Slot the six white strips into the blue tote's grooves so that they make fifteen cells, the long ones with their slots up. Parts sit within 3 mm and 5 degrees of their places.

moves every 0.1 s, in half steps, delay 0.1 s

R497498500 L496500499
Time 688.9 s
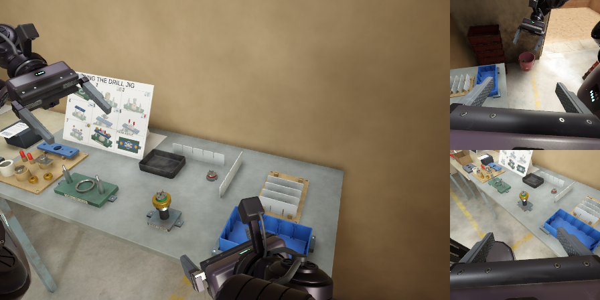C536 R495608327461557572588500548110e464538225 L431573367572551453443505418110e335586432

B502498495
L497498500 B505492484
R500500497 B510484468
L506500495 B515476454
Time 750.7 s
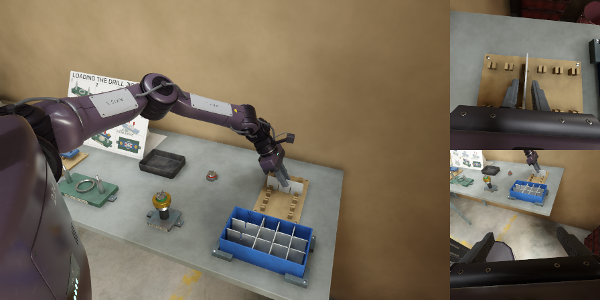C536 R526608263495557582600500506110e454538184 L550673440550584480464500407022e453581415

L496498499500500500478
hold
hold
hold
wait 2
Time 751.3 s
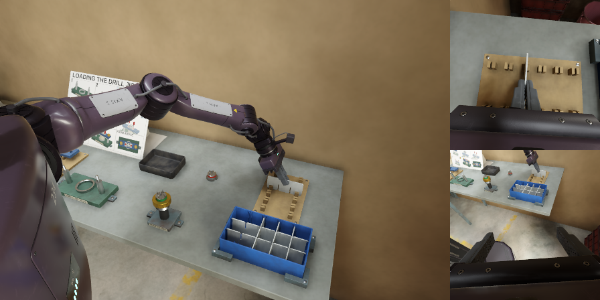C536 R527608263495557582600500506110e455538184 L550673440550584480464500407002e453581415

hold
hold
L498476500
L498452500500498500500
L496432499500494500500
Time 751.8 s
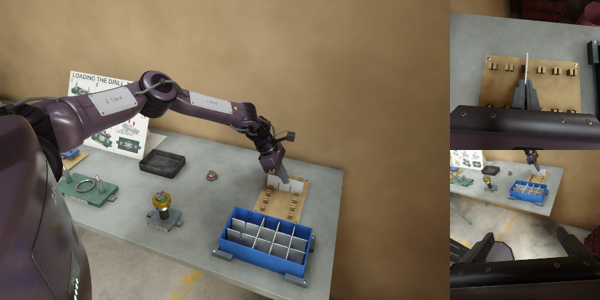C536 R527608263495557582600500506110e455538184 L550670440550584480464500407001e453580415

L493426496500490500500e474460515
L487438485500480500500e462466525
L477456473500470502500
L471474463500466500500
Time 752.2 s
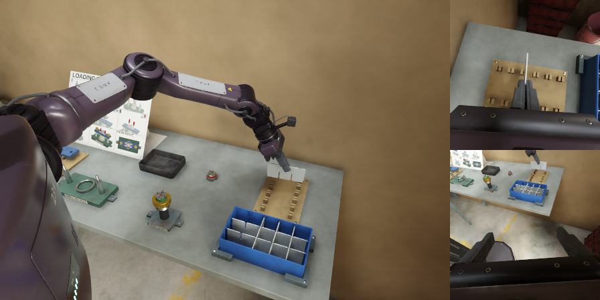C536 R526608263495557582600500506110e455538184 L548656438552584487476500403001e445570420

L470488459500466500500
L467496461500466500500
L471498461500466500500
L471500463500466500500
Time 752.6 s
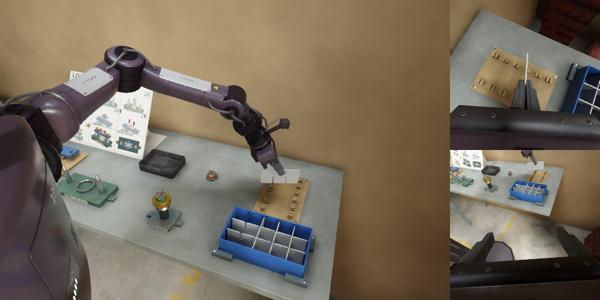C536 R526608263495557582600500506110e455538184 L541654429554584502502500400001e434568425

L473498464500466500500
L470498467500466500500
L470500465500466500500
L472500468500466500500
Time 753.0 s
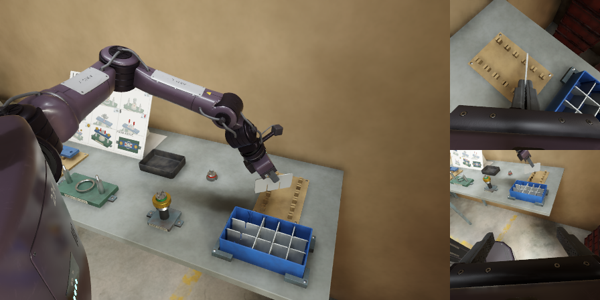C536 R527608263495557582600500506110e455538184 L535654421552584516529500404001e431568426

L472500468500466502500
L470500465498466502500
L470500465500466500500
L468500465500464500500
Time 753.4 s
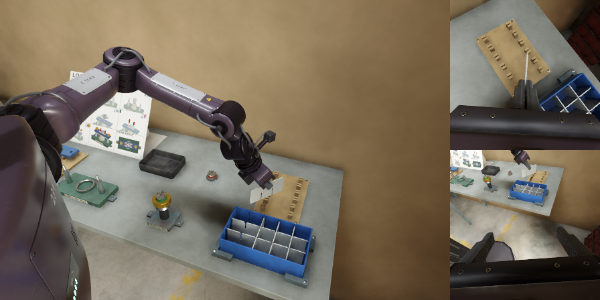C536 R527608263495557582600500506110e455538184 L529654414545584528553500415001e433568425

L468498465500464500500e542498482
L469498463500466500500e552492478
L467498461500466500500
L465500460500464500500e556492469
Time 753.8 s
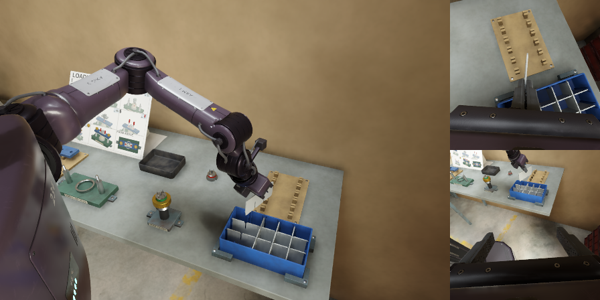C536 R526608263495557582600500506110e455538183 L523654406537584539573500432001e442567422

L464500458500464500500e561484462
L462500457500466500500e563472454
L460504455500468502500e559472451
L467512464500474502500e547488459
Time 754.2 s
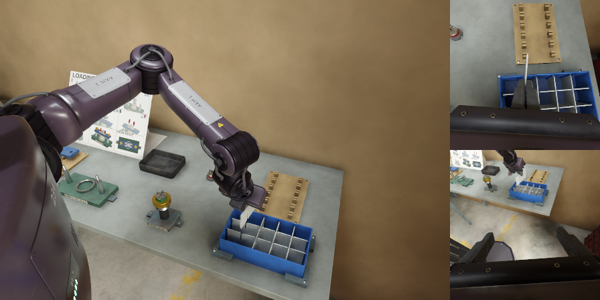C536 R527608263495557582600500506110e455538184 L515654396525584548589500454001e454564414

L477516475500482500500e533494470
L484512489
hold
hold
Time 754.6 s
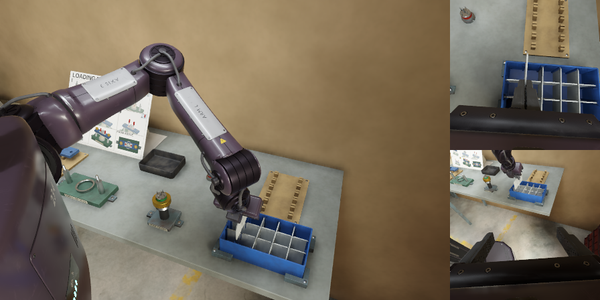C536 R527608263495557582600500506110e455538184 L511656391520584550593500463001e461561408

L498500502
hold
hold
L498506500500498500500
L498516500e510498490
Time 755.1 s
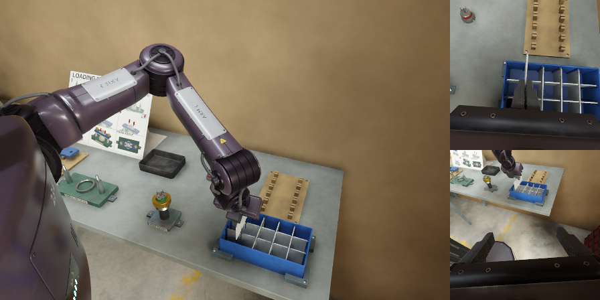C536 R527608263495557582600500506110e455538184 L511657391520584550593500463001e461562408

L496520499e511494488
L498520500e511496488
L498524502e513494484
L498528502e513494484
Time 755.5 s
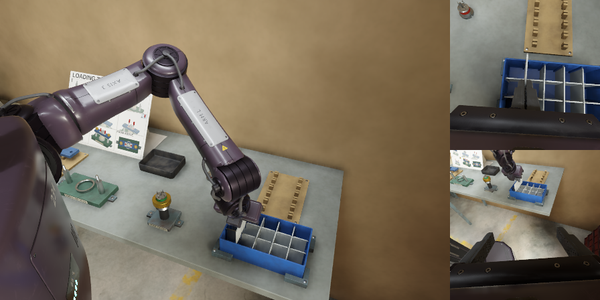C536 R527608263495557582600500506110e455538184 L511661391519584550593500464001e463561405

L498532502e513504486
L498534502
L498534500
L496530499
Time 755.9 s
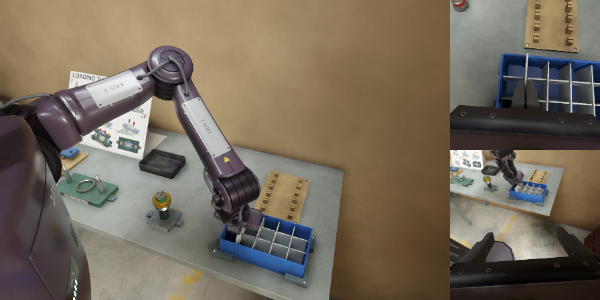C536 R527608263495557582600500506110e455538184 L511668391519584550593500464001e466562402

L496524501
L498518502e502524502
L498510502
hold
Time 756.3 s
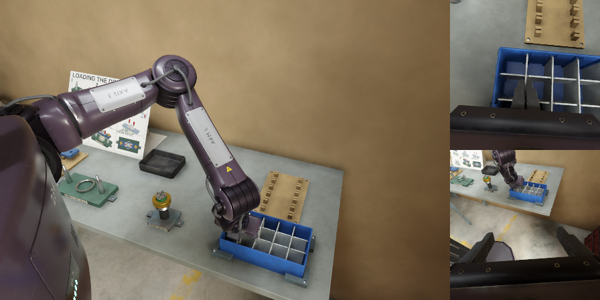C536 R527608263495557582600500506110e455538184 L511674391519584550593500464001e467567402

hold
L496502501500500500521
L498500502
hold
hold
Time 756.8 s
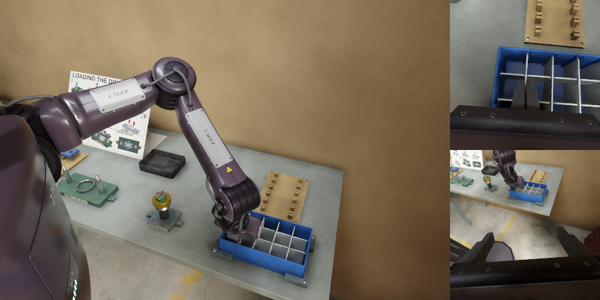C536 R527608263495557582600500506110e455538184 L511674391519584551593500464001e467567402

hold
hold
hold
hold
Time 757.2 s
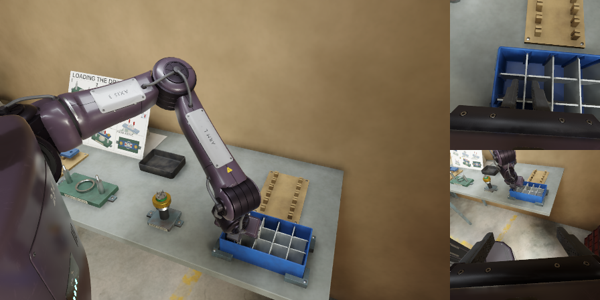C536 R527608263495557582600500506110e455538184 L511674391519584551593500464022e467567402

L496476499
L496454501
L497440504
L497430505500500500540e485446505
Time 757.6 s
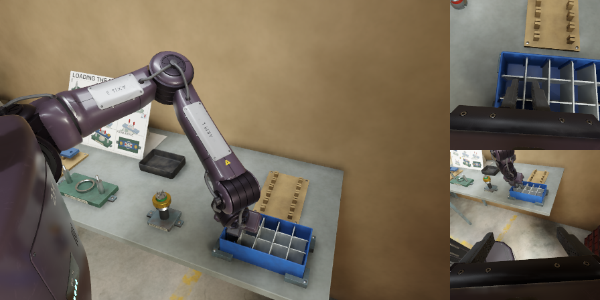C536 R527608263495557582600500506110e455538184 L511668391519584551593500464022e466564403

L493420515500500500540e480422498
L486418526500500500540e463424511
L476428546500500502540e445448529
L471444563500500502540e434468543
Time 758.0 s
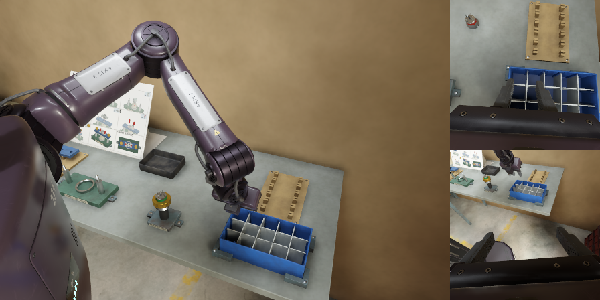C536 R527608263495557582600500506110e455538184 L509650395520584550593500464045e460550405

L468464575500500500540e429484547
L467480579500498500540e430492543
L469488571500498500537
L474488558e442512535
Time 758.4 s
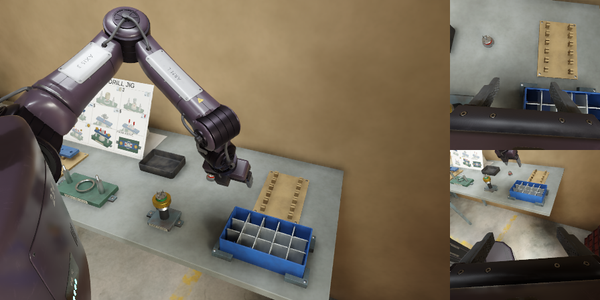C536 R526608263495557582600500506110e455538183 L503643412519585550593500464095e444545415

L478490547e451518529
L484494536e466510517
L490496518
hold
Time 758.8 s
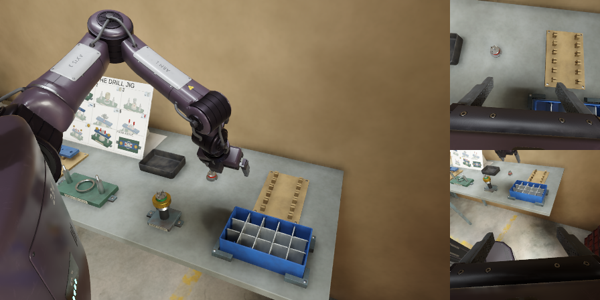C536 R526608263495557582600500506110e455538183 L499642421519584550593500464110e432547421

hold
L498500500
hold
hold
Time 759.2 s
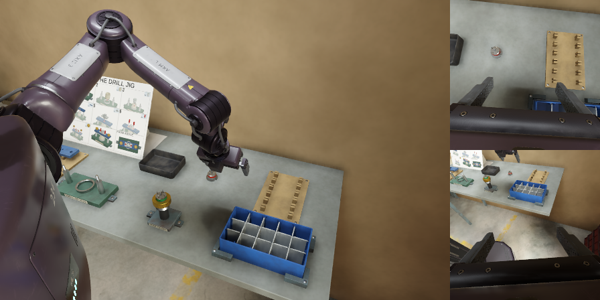C536 R527608263495557582600500506110e455538183 L499642421519584550593500464110e432547421

hold
L498500502
hold
hold
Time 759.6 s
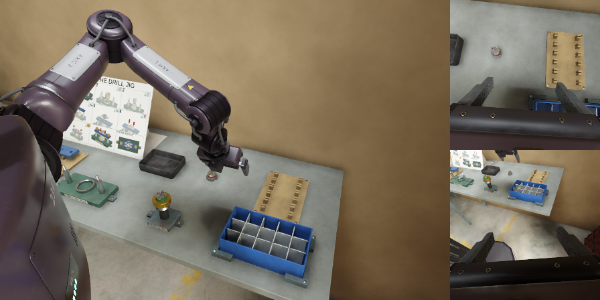C536 R526608263495557582600500506110e455538184 L499642421519584550593500464110e432547421

hold
hold
hold
hold
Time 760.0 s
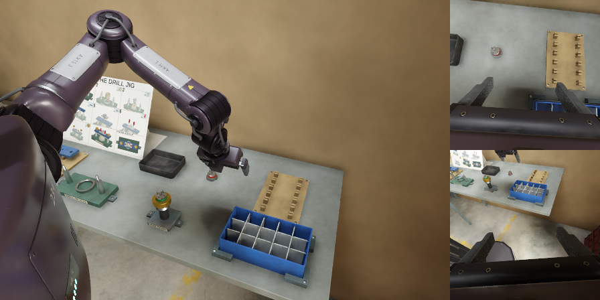C536 R527608263495557582600500506110e455538184 L499642421519584550593500464110e432547421

done
